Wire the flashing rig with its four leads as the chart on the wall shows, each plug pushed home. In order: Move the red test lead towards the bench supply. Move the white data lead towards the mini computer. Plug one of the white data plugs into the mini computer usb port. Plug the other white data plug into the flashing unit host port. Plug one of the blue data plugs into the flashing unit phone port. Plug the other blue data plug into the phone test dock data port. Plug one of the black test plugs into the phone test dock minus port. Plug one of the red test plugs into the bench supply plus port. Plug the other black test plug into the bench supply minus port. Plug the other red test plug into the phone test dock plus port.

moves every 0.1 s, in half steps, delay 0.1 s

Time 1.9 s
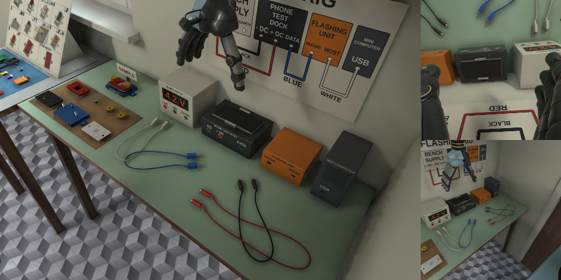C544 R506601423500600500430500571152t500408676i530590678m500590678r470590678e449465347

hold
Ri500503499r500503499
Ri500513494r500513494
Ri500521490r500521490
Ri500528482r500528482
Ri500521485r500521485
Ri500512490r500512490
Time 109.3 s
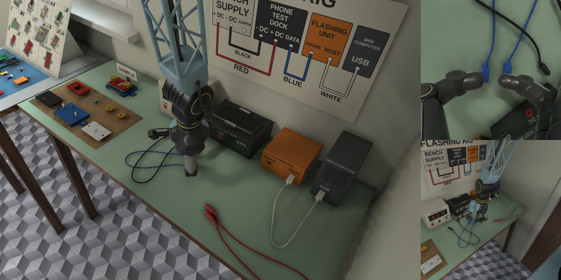C544 R492662399498598521490479597020t500478658i530619662m500521660r470625657e476487346

R498522494500508500500
R498530494
R499526498
R500518500
hold
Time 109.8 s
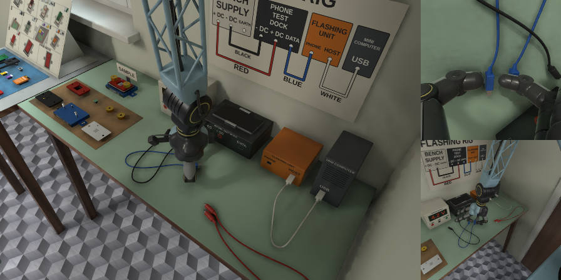C544 R491668399499598521494479598020t500478658i530619662m500521660r470625657e478490348

hold
R499500498500502500500t500502500m500499500
Rt500505500m500495500
hold
R500498500t500504500m500495500
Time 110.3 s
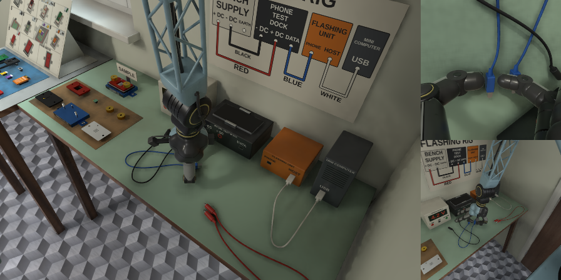C544 R491668398499598521495479598015t500480658i530619662m500518660r470625657e478491349

Rt500503500m500495500
Rt500503500m500495500
R499500498t500499499m500499499
R498500490500504500500t500501498i500504497m500497497r500497503
R494500481500508500500t500502498i500499501m500494496r500493506
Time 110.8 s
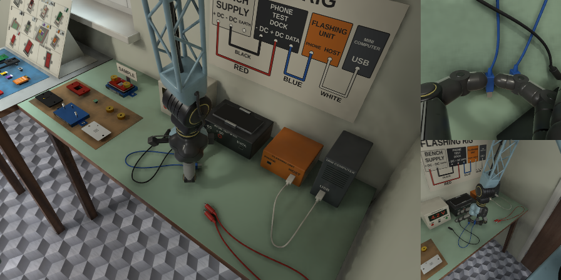C544 R491668398499598521495479598009t500482658i530619662m500515660r470625657e478491349

R490498467500514500500t500503498i500495504m500495497
R488498457500516500500t500504499i500491507m500494498r500492506
R489498459500516500500i500491507r500492506
R492500471500512500500t500503499i500496503m500496499r500495504
R496500486t500501499i500502498m500499499r500501499
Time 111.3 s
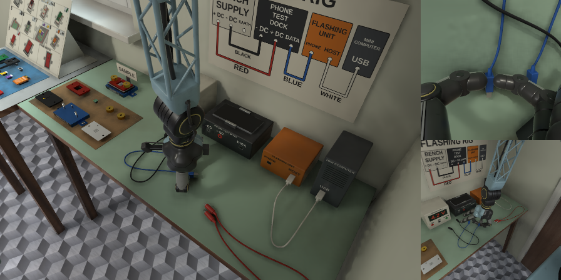C544 R489668390501598521506479598008t500483657i530613667m500513659r470615664e477489346

Rt500499500i500505496m500500499r500505496
Rm500501499
Rt500498500
Rm500501500
Rt500496500m500503500
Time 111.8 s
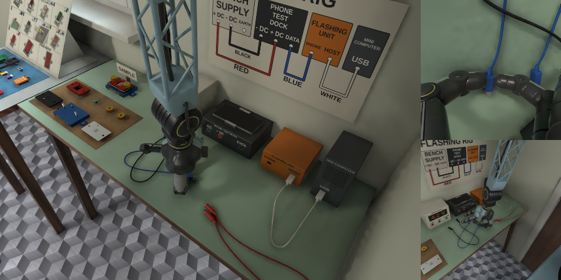C544 R489668389502598521508479597010t500481658i530613667m500515659r470618662e477488345

Rt500495500i500506495m500506501r500502498
Rt500496500i500505496r500504497
Ri500505496r500505496
Ri500505496m500502500r500505496
Ri500505496
R499496498i500505496m500501500
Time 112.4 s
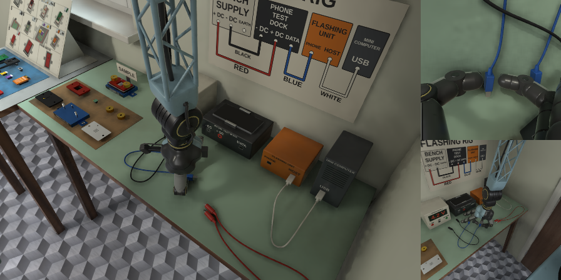C544 R489668389502598521508479598021t500477657i530615665m500521660r470623659e477488345

R499486498i500505496
R500474500i500505496
R499472503492500501500i500505496
R497476503486500502500i500505495
R498486505
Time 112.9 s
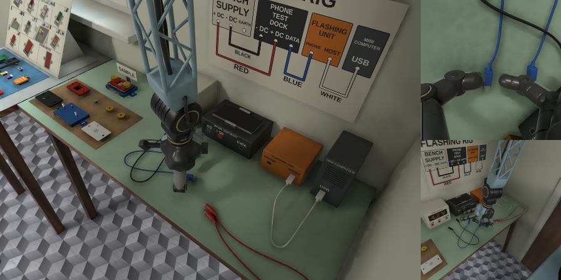C544 R489664388501598519508481598022t500476658i530621661m500521660r470624657e474485345

Ri500504496
hold
hold
R498500501
hold
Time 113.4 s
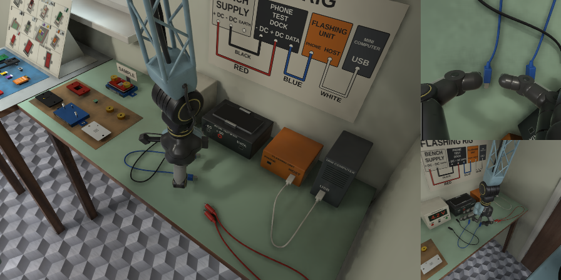C544 R488662389501599514508486599022t500476658i530621660m500521660r470624657e470483349

R501504497497502499500i500504497
R500514500496506500500t500502499i500503498m500497499r500499501
R501520502494508501500t500501500i500503497m500499500r500500499
R502524499492508501500
R502518504498506501500t500502500i500500499m500498500r500499500
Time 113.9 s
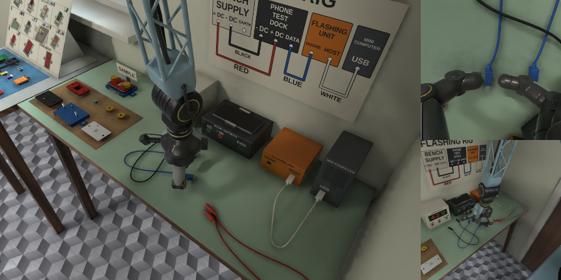C544 R488665388501599512512488599020t500477657i530624658m500520659r470624658e469485354

R502508510510504498500t500501501i500503497m500499501r500501499
R504500514516502497500t500499500m500500501
R502496514t500502499i500504497m500497499r500501500
R502498519t500501500i500504496m500499500r500501500
R502500519t500501500m500498499r500500501
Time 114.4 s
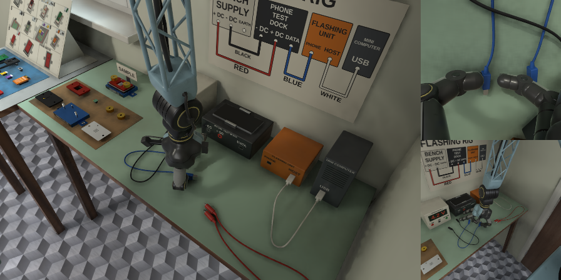C544 R489667391502599517515483597018t500478658i530621660m500519660r470625657e473487351

R502504510t500502499i500500499m500496498r500496504
R502506504t500504498i500492506m500493497r500493506
R499506503i500492506m500493497r500492507
R501502502t500504499i500492506r500492507
Rt500499502i500506496m500505503r500505495
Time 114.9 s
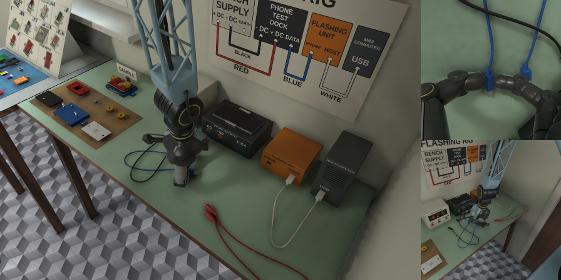C544 R489668394502599517515483597008t500481656i530618662m500513657r470620661e473488353

Ri500506495m500507504r500507494
Rt500498502i500507494m500508504r500508493
Rt500499501i500503497m500503501
hold
Ri500502499m500499499r500502498
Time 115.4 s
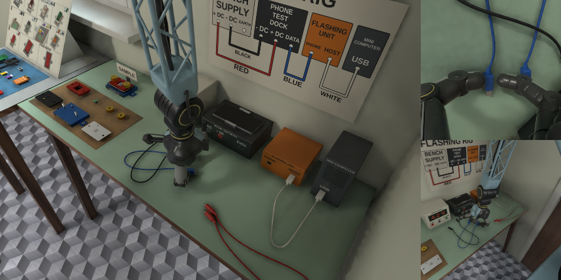C544 R490668394502598517515483597015t500480658i530623658m500519661r470624658e473488353

hold
R499492498499498498500t500497500m500502500
R499482498497498499500
R499474498496496500500
R499474498494496502500
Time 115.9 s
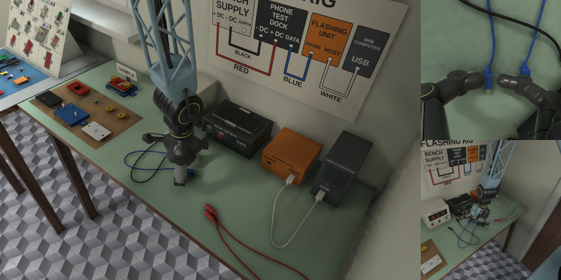C544 R489666394503599517514483598018t500479658i530625657m500520660r470623659e471487353

R499482498
hold
hold
hold
R502512495502498499500t500504500m500497500r500502498
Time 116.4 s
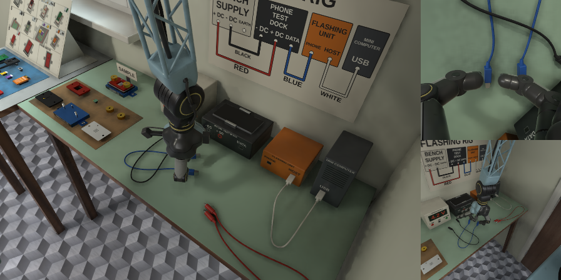C544 R489662393501599514512486598020t500477658i530625657m500520660r470623659e469484353

R504522489506496498500t500502499m500498499
R504524489506498499500t500504498i500497502m500495497r500499500
R504518494t500503500i500499500m500497500r500503498
R499510498t500504500i500501499m500496500
hold
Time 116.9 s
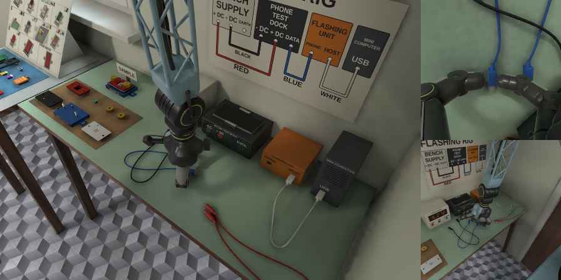C544 R490666392502598517510483598013t500480657i530622659m500517659r470620662e474487350

Rt500499500i500501499m500500501r500503497
Rt500501499i500496504m500497499r500499500
Rt500503498i500493506m500494498r500495504
R500498500t500504498i500493506m500494498r500493506
R502496499i500492506m500495498r500493505
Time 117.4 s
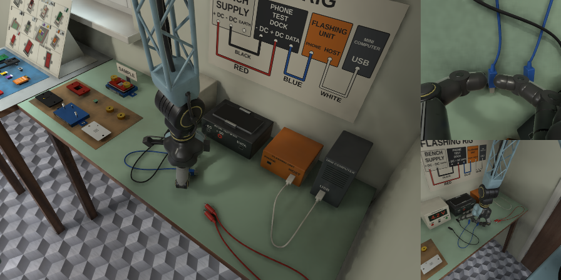C544 R490667392502598517510482598007t500483657i530622659m500513658r470618663e474487350

Rt500503499i500492506m500496499r500495504
R500502500t500499502i500507494m500504503r500506495
R499504503m500505504r500510492
R499502507t500500502m500502503r500512490
R500500511t500504501m500498503r500508493
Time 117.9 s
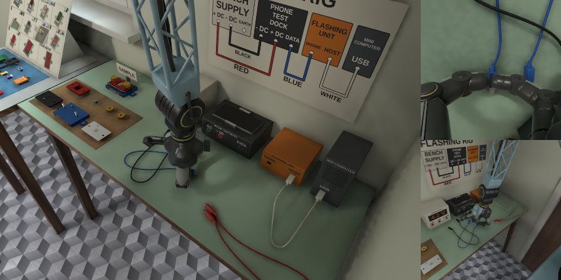C544 R490667392502598517511483598001t500485657i530620661m500510658r470617664e474487350

R503500512t500505500
R503498512t500501500m500497502
R501496513t500502498i500499501m500500499r500499500
R500498515t500503497i500494505m500498498r500494505
R502500514t500507496i500493506m500494496r500493506
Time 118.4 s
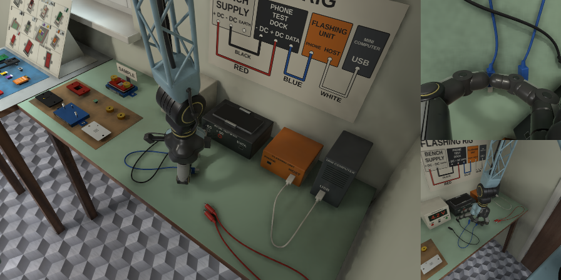C544 R490666394502598517511483598000t500486659i530624657m500508660r470624657e473487352

R501506513t500506497i500492506r500492506
R502508510t500504499i500492506m500497500r500492506
R501508506i500492506r500492506
Ri500492505m500497500r500492505
Rt500504498i500492505m500496499r500492505
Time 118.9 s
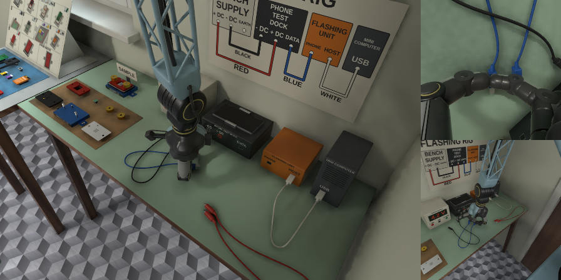C544 R491667397502598517510483598000t500488658i530613666m500507658r470613666e473488354

Ri500492505m500495499r500492505
Rt500505498i500493504r500493504
R500498500t500502499i500501500m500498500r500501500
R501490502t500498499i500513491m500504501r500513491
R502490504496498500500t500495500i500518488m500507502r500516489
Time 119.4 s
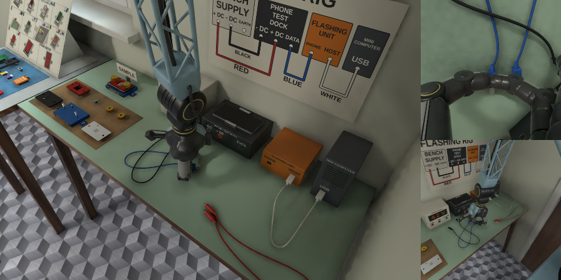C544 R491667397502598517510483598000t500488658i530603672m500507658r470603672e472488354

R501492508494500501500i500515489r500516489
R500496511494500501500i500511491m500505501r500511492
R502500510r500507494
R500504504i500505496
R499508503
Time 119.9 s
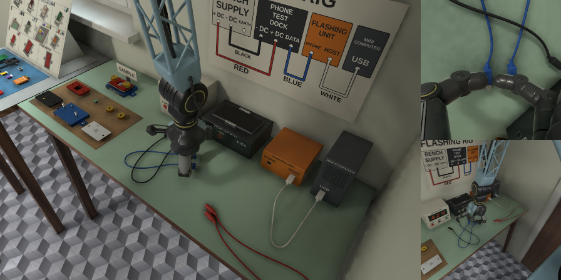C544 R491665399501599514510486598007t500484658i530621660m500514660r470624657e469487357

R500506500
Ri500501499r500503497
Rr500503497
Rr500503497
R500502500500498500500t500499501r500503497
R500502496500492500500t500499502r500506495
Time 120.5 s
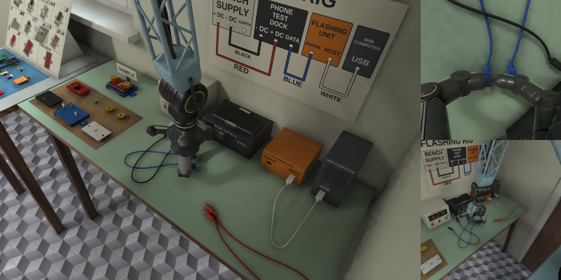C544 R491666399501599514510486599008t500484657i530625657m500515660r470618662e469488358

R500502489500486500500
R500502485
R501504487
R500506489500498500500t500498502
R500506489t500498502
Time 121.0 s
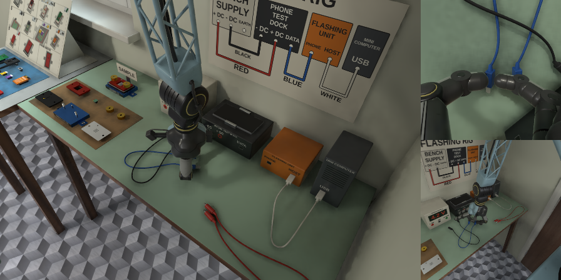C544 R491666397501599514504486599007t500484657i530625657m500515660r470624658e471488356

R500506489
R500504489
R500502489t500500499
R500502491
R500500491
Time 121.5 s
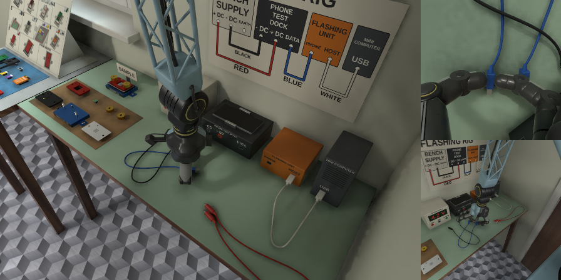C544 R491667394500599514503486599009t500483658i530625657m500515660r470624657e472488355

R500500491
R499500494
hold
hold
R501492497504508500500
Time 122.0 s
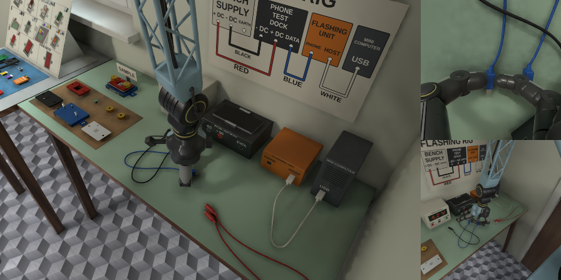C544 R491667393500599514503486599009t500483658i530625657m500515660r470624657e473488354

R502486495509512500500
R503488486511510500500
R502496480510504498500
R500502476
R500504476503500501500
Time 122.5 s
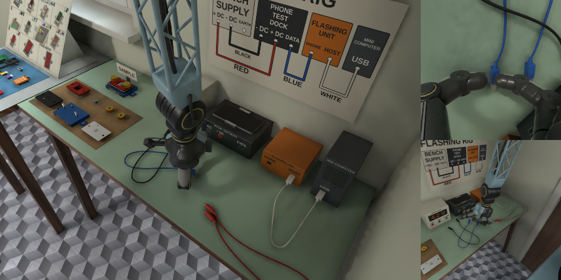C544 R491665390502598520509480598009t500483658i530625657m500515660r470624657e475487346

R500510485
R499514494
R499510498
R499506494
R500506489m500501502
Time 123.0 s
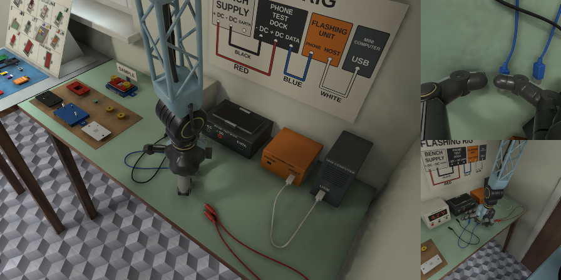C544 R491667387502598521509479597008t500483658i530625657m500514658r470624657e478488343

R499506487
R497504488m500501502
R498504486m500501502
R498504486
R499504487
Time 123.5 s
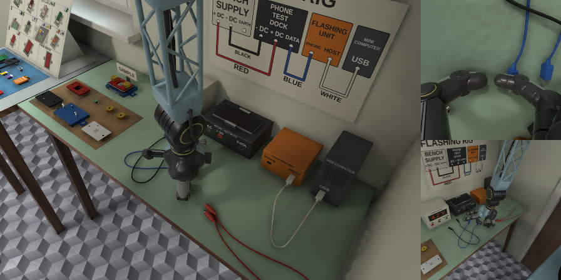C544 R491668384502598521509479597009t500483658i530625657m500515661r470624657e480489341

R500504489
R500504491m500499499
R499502492
R498502494
hold
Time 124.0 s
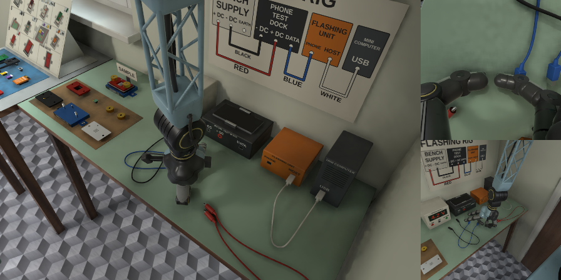C544 R491669381502598521509479597008t500484657i530625657m500515660r470624657e480489340

hold
R500502500t500499501
hold
R500500500t500497501m500502500
R500492500t500495501m500503500
R499482503
R500476515500498500500
R499478533497496499500t500499500
